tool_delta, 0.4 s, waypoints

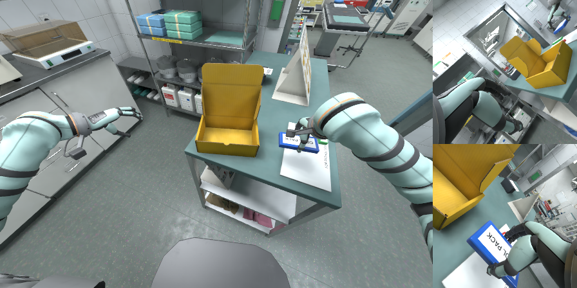R 258 360 297, 9 100 -2, 24 0 97, 52, tips 13 5 104, 17 70 105, 3 70 105. L -281 333 344, 33 87 37, -57 50 -65, 56, tips 13 -5 105, 18 -73 105, 3 -73 105. Base. Camera 1345, -1 78 62, 100 2 0

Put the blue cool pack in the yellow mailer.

R658490491497501473485t501527496i500482497m500490498 L500500500500500500501t500500500i500501500m500501500 B500500500
